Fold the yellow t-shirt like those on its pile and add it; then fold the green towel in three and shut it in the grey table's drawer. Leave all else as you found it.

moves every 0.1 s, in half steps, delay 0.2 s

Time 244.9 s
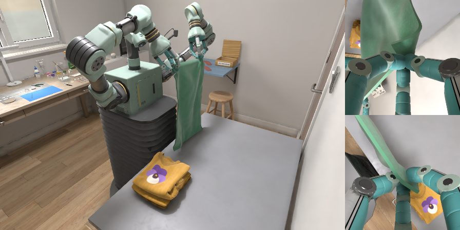C530 R500568466552585504493509401000t500495647i510507646m496504648e431538409 L533568513511584447591512539001t500509644i505500641m490496643e552557596

hold
hold
hold
hold
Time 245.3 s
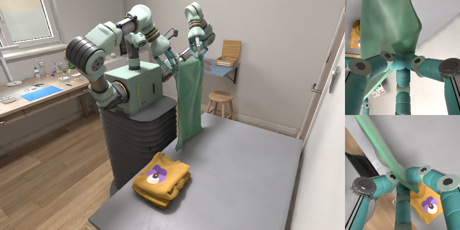C530 R500568466552585504493509401000t500495647i510507646m496504648e431538409 L532568513511584447591512539001t500509644i505500641m490496643e552557596

hold
hold
hold
hold
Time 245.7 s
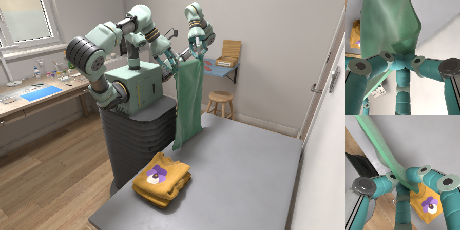C530 R500568466552585504493509401000t500495647i510507646m496504648e431538409 L532568513511584447591512539001t500509644i505500641m490496643e552557596

hold
hold
hold
hold
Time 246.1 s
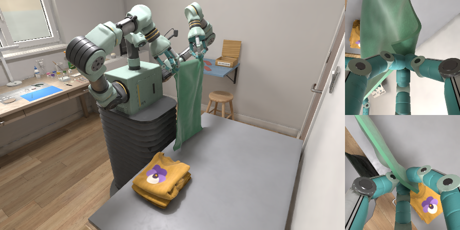C530 R500568466552585504493509401000t500495647i510507646m496504648e431538409 L532568513511584447591512539001t500509644i505500641m490496643e552557596

hold
hold
R471498518504498506500 L473496519505502504500
R446498536508498512500 L448496537509502510500
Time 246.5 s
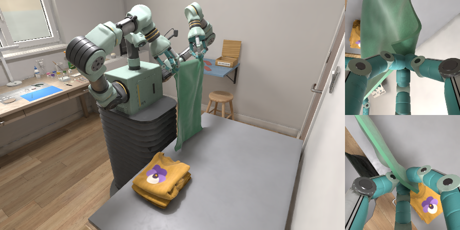C530 R500568466552585504493509401000t500495647i510507646m496504648e431538409 L532568513511584447591512539001t500509644i505500641m490496643e552557596

R430498549511496515500 L430496549512504514500
R430498547513496516500 L430498549511504515500
R443498539513496516500 L442500541513504516500
R453500530512496518500 L455500531513504516500
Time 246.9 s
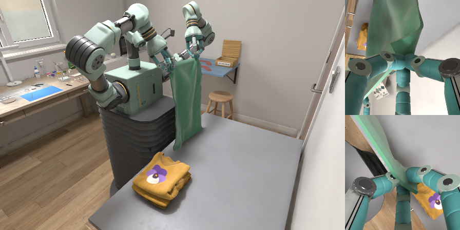C530 R493568471548588507494512401000t500495647i510507646m496504648e430537410 L526568518507586450591515538001t500509644i505500641m490496643e551556597

R467500521512496518500 L469500522515504517500
R477502514512496518500 L479502515513504516500
R489506506 L489508506
R496514500 L496514500
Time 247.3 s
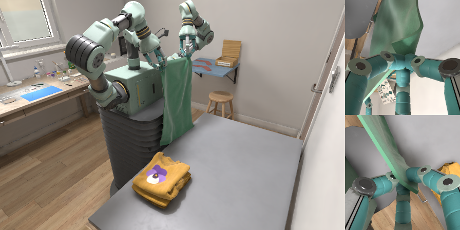C530 R485568477539591514495518402000t500495647i510507646m496504648e431537410 L517568524498590456590520538001t500509644i505500641m490496643e550555597

R502518494 L502518496
R508520492 L507518494
R516514487499500497500 L516514487499500497500
R523508481495502496500 L525508482498500495500
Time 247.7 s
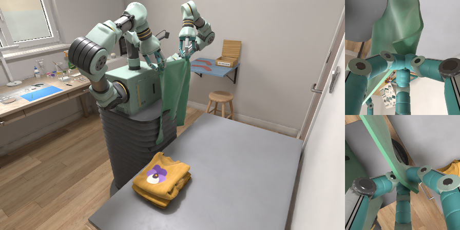C530 R484571478534592518495521402000t500495647i510507646m496504648e433538409 L516570524493591460590524537001t500509644i506500641m491496643e551556597

R536502472493502495500 L535502473497498492500
R545500465492502492500e503502497 L544500467498498490500
R555500458492502492500 L554500460498498490500
R561500454492502492500 L562500455498498490500
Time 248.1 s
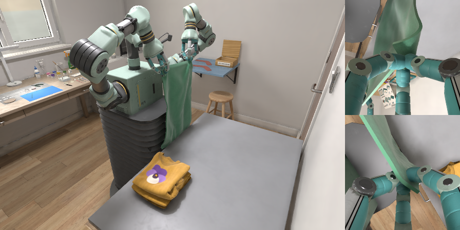C530 R488573475535592516494519402000t500495647i510507646m496504648e434540408 L521573522495591459590522537001t500509644i506500641m490496643e552558596

R564500451494502493500 L566500452496498490500
R567500450494502493500 L568500451496498490500
R566500452492502492500 L566500452496498490500
R562502455492502492500 L561502454498498490500
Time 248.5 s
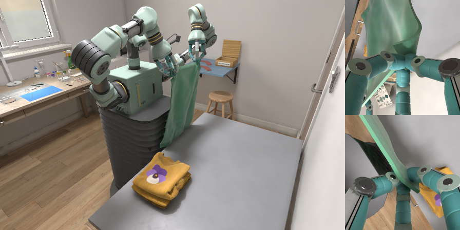C530 R498573467539591512494515401000t500495647i510507646m496504648e436541407 L531573514500590457591518538001t500509644i506500641m490496643e554558593

R556508459492502494500 L556508459498496490500
R551516461 L553516462499496491500e508502482
R548530464494502498500 L550530464501498492500
R547542466494502498500 L547542466501498492500
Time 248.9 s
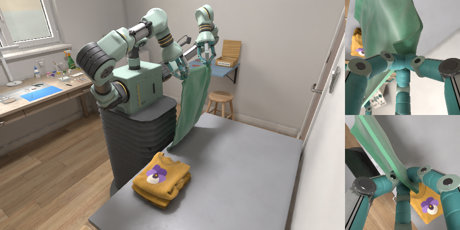C530 R510574459542590508494512401000t500495647i510507646m496504648e439542406 L543574506505590456591514538001t500509644i505500641m490496643e556558589

R545556465493502497500 L545556465501498492500
R547564466 L545564465501498492500
R545570465494502498500 L547570466503498493500
R544572467494502498500 L546572467503498493500
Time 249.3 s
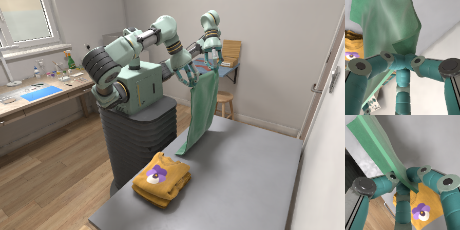C530 R519581453543590504493508401000t500495647i510507646m496504648e443546405 L552581500510589456591509540001t500509644i505500641m490496643e558560586

R544572467494502498500 L544572467500498494500
R544568467494500498500 L544568468500498494500
R544564467494500498500 L544564467500498494500
R544560467 L544560467503498493500
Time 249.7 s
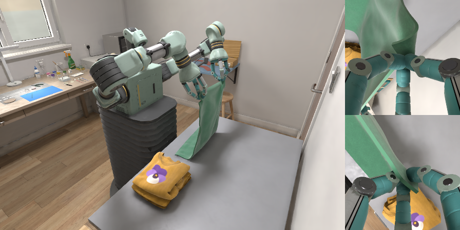C530 R528593447544590501492505400000t500495647i510507646m496504648e448552402 L560593494514590458591505541001t500509644i505500641m490496643e562566583

R544560467496502498500 L544560467503498493500
R544560467496502498500 L544558467503498493500
R544560467496502498500 L544558467502498494500
R544558467496502498500 L546558467504498495500
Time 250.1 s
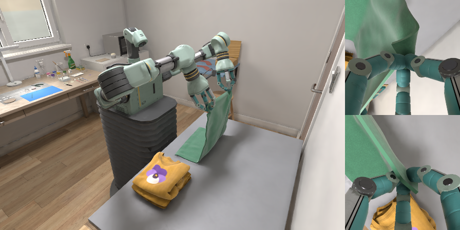C530 R535603442544590499492503400000t500495647i510507646m496504648e453558400 L567603489517590459591502541001t500509644i505500641m490496643e565571579

R544558467494502498500 L545560469504498495500
R544558468 L544560468504498495500
R544558468496500500500 L544558468502498494500
R539556469496500500500 L541556469502498494500
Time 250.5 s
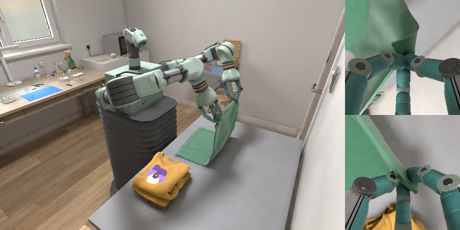C530 R544615435545589496491500400000t500495647i510507646m496504648e459565399 L577615482520590461591498542001t500509644i505500641m490496643e568576573

R526538479 L528540479
R512518488
R502502496
hold
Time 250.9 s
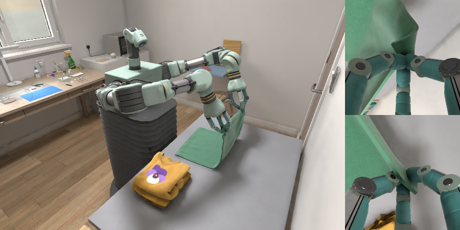C530 R552625430544589494491498400000t500495647i510507646m496504648e464571399 L584625477523590463590495543001t500509644i505500641m490496643e570581568

hold
hold
hold
hold
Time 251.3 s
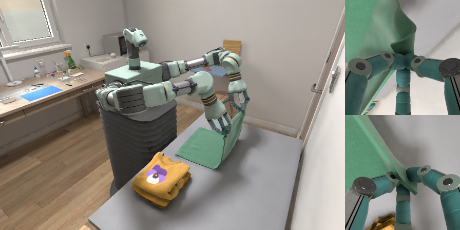C530 R552625430545589493491497400000t500495647i510507646m496504648e464571399 L584625477523590463590495543001t500509644i505500641m490496643e570582568

L497496501
hold
hold
hold
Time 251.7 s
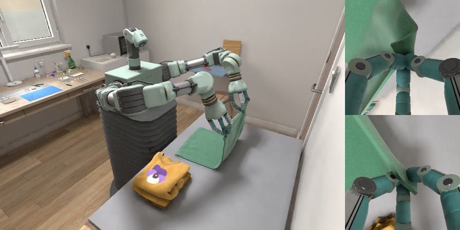C530 R552626430545589493491497400000t500495647i510507646m496504648e464571399 L585625476523590463590495543001t500509644i505500641m490496643e570582568

hold
hold
hold
hold
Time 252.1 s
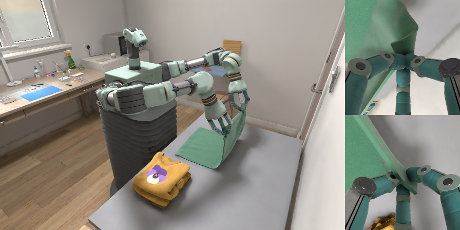C530 R552626430545589493491497400000t500495647i510507646m496504648e464571399 L585625476523590463590494543001t500509644i505500641m490496643e570582568

hold
R515514480499500497500 L511514485502498501500
R531534461497498497500 L525530467504496502500
R541552448496496498500 L531546457504494502500
R538558451496496498500 L529550458504494502500
R528556464495496496500 L519548471504492502500
R516552477495496496500 L509546480504494502500
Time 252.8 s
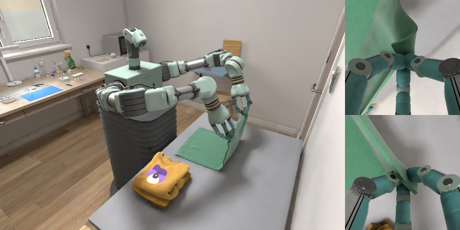C530 R557630425546589493492496400000t500495647i510507646m496504648e466575399 L588630472523591464590495544001t500509644i505500641m490496643e570584563

R504548491495496491500 L499546493506494500500e502518475
R493548497496498490500 L491548501509496499500e501514477
R484548506496500488500 L484548508510498498500
R478548510496502488500 L475548513510498498500
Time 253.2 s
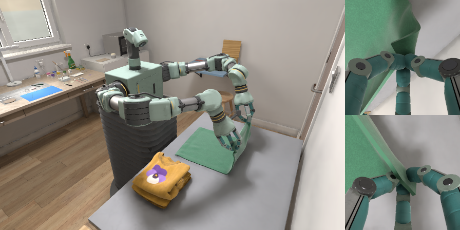C530 R561640420547588491494493400000t500495647i510507646m496504648e468582398 L591638468523592468588495547001t500509644i505500641m490496643e571588557

R474546515496502488500 L471548518510498498500
R471546518496500488500 L467546521510498498500
R468544519496500488500 L467546523513498499500
R465544522496500488500 L464544524514498502500
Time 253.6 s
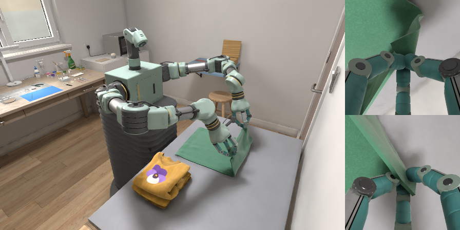C530 R559649421553584489494491401000t500495647i510507646m496504648e465587395 L588647470525593473587491548001t500509644i505500641m490496643e571590556

R459544524496502490500 L461544525516498503500
R453544528496502490500 L455544529516498503500
R450542531496502490500e489530491 L452544532516498503500
R449538533496502490500 L451542534516498503500
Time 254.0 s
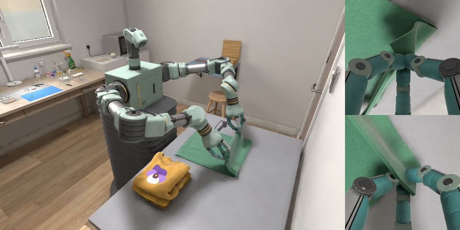C530 R554657425559580487493489401000t500495647i510507646m496504648e463593393 L582656474525595481587487548001t500509644i505500641m490496643e572592555

R462524523497502492500 L464528524512498503500
R477512514
L493502506
hold
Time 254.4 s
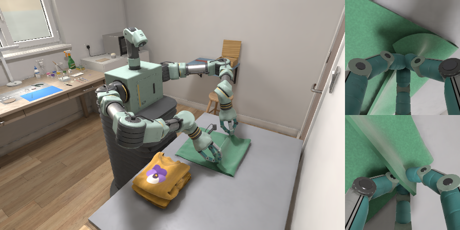C530 R546663430563576485492487401000t500495647i510507646m496504648e461598391 L574663479523597489587484547001t500509644i505500641m490496642e572594553

hold
R494502500 L494504504504500506500
R489506500497502501500 L490512502506500511500
R485512500 L486518503506500516500
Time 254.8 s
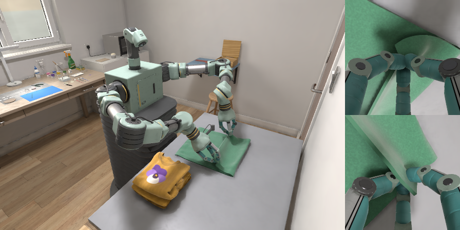C530 R545664430564576485492487401000t500495647i510507646m496504648e461598391 L573664479523597490587485547001t500509644i505500641m490496642e572594553

R485512500497502503500 L487518501506500516500
R485514500497502503500 L486518503506500516500
R485512500497502503500 L486518503508500516500
R484514502497502503500 L486520503507500518500
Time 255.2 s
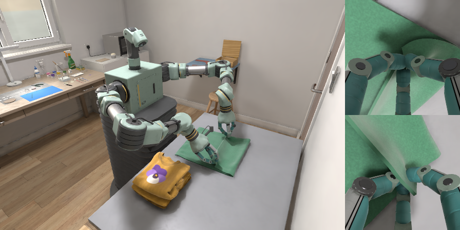C530 R544666430563576483491485401000t500495647i510507646m496504648e461599391 L571667479515599493588490547001t500509644i506501641m490496642e572596552

R486512503 L486518503506500518500
R488508502 L490512502
L495506502502500505500
hold
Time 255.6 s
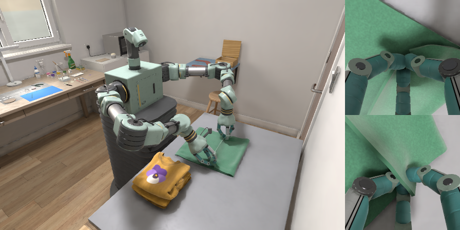C530 R542669430562577481491483402000t500495647i510507646m496504648e462600392 L569671480505600497588497547001t500509644i506501641m490496642e572598550

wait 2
L498498504
Ri471482476m533480469 L500498506t500484490i481507487m522511486
Rt500519487i477486483m524484478 L500498511t500488494i487504492m516508491
Rt500506495i488492494m510493491 L498498514t500490495i489503494m514507493
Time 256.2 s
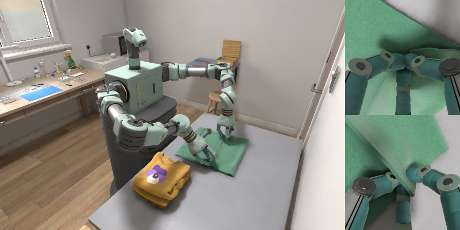C530 R541670430561577481491483402000t500495647i510507646m496504648e462601392 L569671480503600498588498547001t500509644i506501641m491496642e572599550

R496494500t500488500i504501500m490504498 L499498519t500495497i494500497m509504496
R496492500t500496499i498499500m496502499 L500498522t500503500i503495502m501499501
R495490502t500489499i505504500m488509500 L500498520t500517502i517487504m487492503
R494490504t500484499i512508500m484510500 L500496515t500519502i519485504m485490503
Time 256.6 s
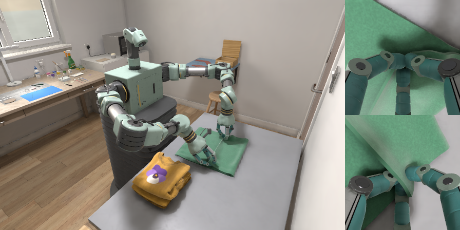C530 R541670430561577481491483402003t500491647i512506646m494502646e462601392 L569671481503600498588498547002t500510645i506500642m490495643e572599552

R488490508m486508500 L500494511m484491503
R481488509t500491500 L500492506t500505500i507495501m490494501
R473484513 L496488505i501499500m495497501
R470478514 L492482503m500499500
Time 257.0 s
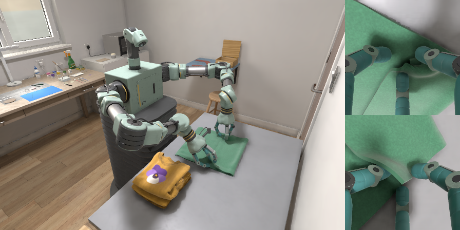C530 R540668431561577481491483402033t500474646i520512646m479512646e461600391 L569671484503600498588498547038t500528647i523487646m477487646e572599555

R467474517 L489474506m502501500
R466468518t500501500 L485466509m503502500
R463464521 L482458512
R460462522499502502500 L477454514
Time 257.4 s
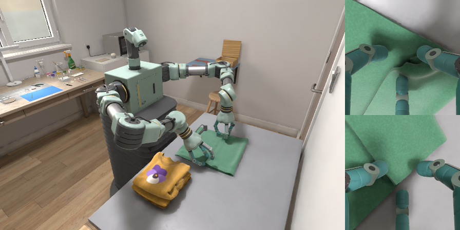C530 R536666433561577481491483402040t500471646i524514646m476514646e460597391 L568669485503600498588498547042t500529646i525486647m474484647e572598555

R461472525506512507500 L469466517
R463488526512524512500 L463482521502500501500m501501500
R466498529517534516500t500503499i495497499m505498499 L458496523t500496499i495503498m506503498
R466502529520538519500t500499500i501500500m500501500 L458502523t500501500i500501500m501500500
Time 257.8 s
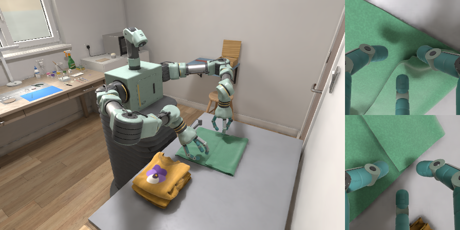C530 R529660436560577480489484402040t500472646i524514646m475514646e459593391 L565662487503600498588498547041t500529646i524486646m476486647e572594558

R464502528520538519500t500503499i496498499m504498499 L455502524501500503500t500497499i496502499m504502498e500500506
R465502527520538519500t500499500i501500500m499500500 L455502524t500501501i501499501m499500501
R465502527521538517500t500503500i496498499m504497499 L455500524t500497499i497502499m503502499
R465502527520538519500t500498501i501501501m499501501 L455500524t500500501i501499501m498499501
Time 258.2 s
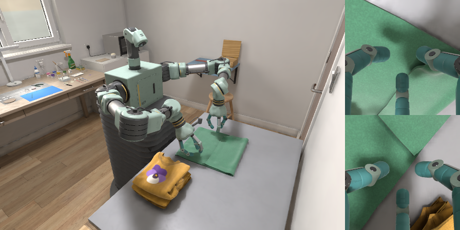C530 R523661441548585478470493405037t500473646i522513646m477513646e464592394 L558662491503600498589498546036t500527646i522487646m479487646e572594560

R465502527520538519500t500502500i497498499m503498499 L455500524
R467504527520536519500t500499501i501501501m499501501 L455502524502500501500i501500501m499499501
R467504527521536517500i502501501m499501501 L455502524i501500500m499499500
R465504527519538517500m498501501 L455502524501500503500
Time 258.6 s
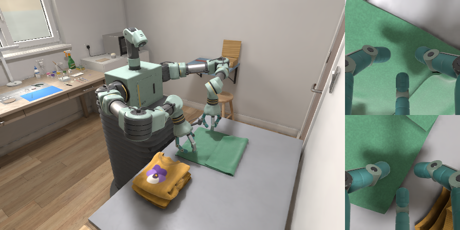C530 R517661445533592480450499413034t500474646i521512646m479512646e467593395 L550663495502600499588499547035t500526647i522487646m478488646e572594561

R466502525519538517500 L455500524501500503500
R465502527520538519500t500501500i500499500 L455500524t500498500i499500500m501501500
R466502525520536519500i499500500 L457500525t500499500m500501500
R463504526520536519500 L455502524
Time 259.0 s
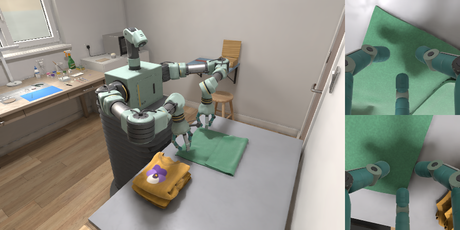C530 R511663450519597485432502427036t500474647i522513647m478513647e469597396 L543663499501600499588499547036t500526647i523487646m478487646e572595562

R464504524521538517500 L455502524502500501500
R467504523519536517500 L458500523
R476502516514526513500 L470500515
hold
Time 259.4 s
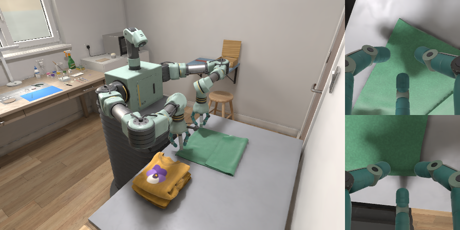C530 R505664454506600494417502444035t500475647i522513647m478513647e469602396 L536664503501600500588499547034t500525647i522487646m478488646e572596562

hold
hold
hold
hold
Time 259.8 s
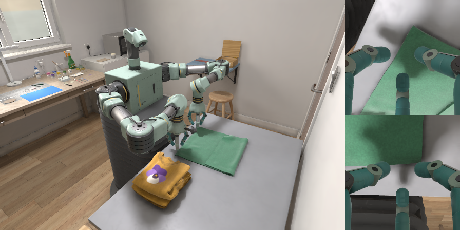C530 R502664456500600500411500454035t500475647i521513647m478513647e468606395 L532664505501600500588499547034t500525647i522487646m478488646e572597561

hold
R499498502
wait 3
L514498487496502494500t500502500i502499500m498499500
L532498475494506489500t500504500i504498500m497498500
L548498464492508484500t500504500m497497500e500484494
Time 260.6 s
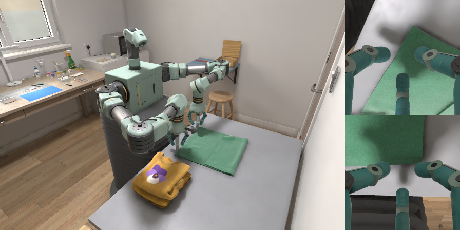C530 R502664457500600500412500453035t500475647i521513647m478513647e468606395 L532664505501600500588499547034t500525647i522487646m478488646e572597561

L552498463490510483500t500503500i503498500m497498500e497484492
L554498464490510483500t500504500i504498500m496498500
L554500464489510480500m496498500
L551500465491510481500t500504500i504498500m496498500
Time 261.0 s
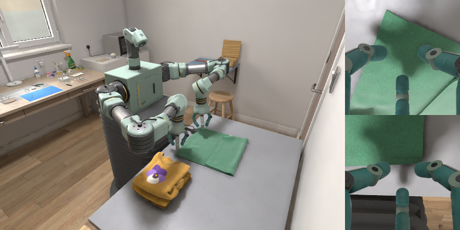C530 R502664457500600500412500453035t500475647i521513647m478513647e468606395 L540664499509599495590494543043t500530647i526485646m474485646e572595560

L552500463491508481500t500504500i503498500m497498500
L552498463490508483500t500505500i504498500m496498500
L552498463488510482500i503498500m497498500
L552498463489510480500t500504500i504498500m496498500
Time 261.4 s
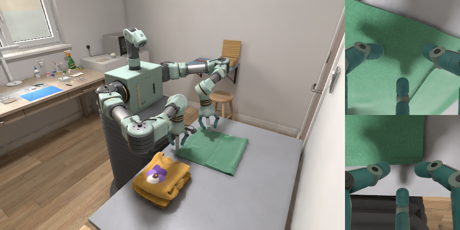C530 R502664457500600500412500453035t500475647i521513647m478513647e468606395 L549665494518598490591487538052t500534647i529483646m470483646e572594559

L552500463489510480500t500503500i503498500m497498500
L552500463491508481500t500504500i504497500m496497500
L552500463491510481500m497498500e502502496
L551500465491510481500t500505500i505498500m496497500e500502494
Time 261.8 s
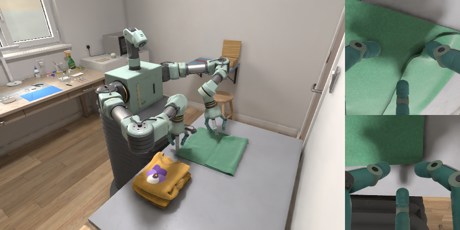C530 R502664457500600500412500453035t500475647i521513647m478513647e468606395 L560665486529594482592478534063t500540647i534480647m466480646e572594559

L549498466490510483500m497498500
L533498477492506488500
L516498487i501499500
L503498497
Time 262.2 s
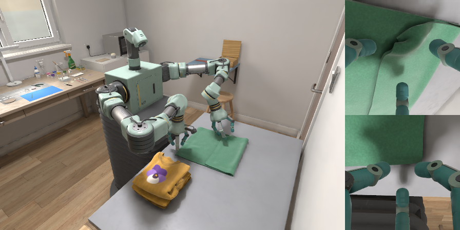C530 R502664457500600500412500453035t500475647i521513647m478513647e468606395 L569665480537589475591471530072t500545647i538478647m462478646e572594558

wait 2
L499502497
L502506494
L506506492
L511504489
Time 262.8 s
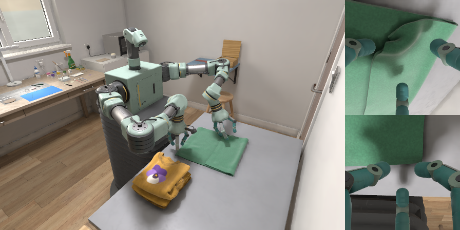C530 R502664457500600500412500453035t500475647i521513647m478513647e468606395 L571665479538588473590470530073t500545647i539478646m462477646e572595558

L517500485
L522500483
L525498482
L524498484
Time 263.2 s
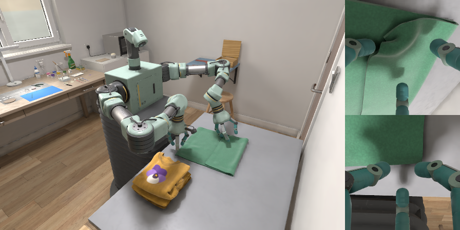C530 R502664457500600500412500453035t500475647i521513647m478513647e468606395 L573667477538588473590470530073t500545647i539478646m462477646e572596557

L520496493
L517496505
L516496518
L516496524
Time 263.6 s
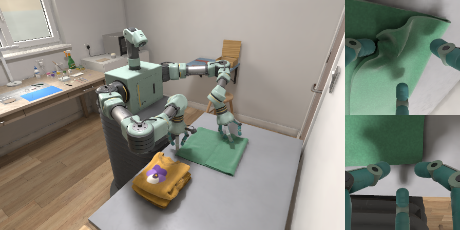C530 R502664457500600500412500453035t500475647i521513647m478513647e468606395 L577667474538588473591470530073t500545647i539478646m462477646e572597556

R499498502 L515496530
L512498533
L508498538
L503498540e499496534
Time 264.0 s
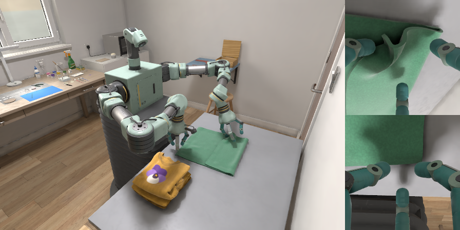C530 R502664457500600500412500453035t500475647i521513647m478513647e468606395 L580666477538588473591470530073t500545647i539478646m462477646e572597560

L496496540
L492494536
L482490532
L475486529
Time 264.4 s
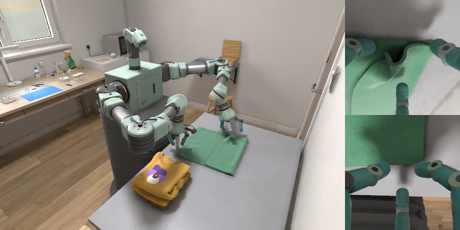C530 R502664457500600500412500453035t500475647i521513647m478513647e468606396 L581667484538588473590470530073t500545647i539478646m462477646e572597567

L466478529
L462474528
L472478521
hold
